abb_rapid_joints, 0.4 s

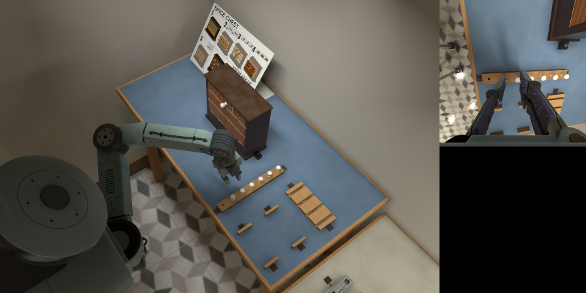R joints -71 107 74 116 -105 -90 41, 672 65 125, 18 1 -98, 98 0 18, 27. Torso joints 598. Base. Camera 217 -504 1339, 34 47 -82, 81 -58 0
MoveAbsJ [-71.0,107.4,73.6,116.1,-105.0,-89.7,41.2], vmax, fine, tool0;
g_MoveTo 27.5;
Set_torso [597.8];
Set_base [0.0,0.0,0.0];

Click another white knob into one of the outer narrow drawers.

MoveAbsJ [-63.9,106.6,80.2,112.8,-109.1,-92.2,39.2], vmax, fine, tool0;
Set_torso [596.4];
Set_base [0.0,-0.1,0.0];
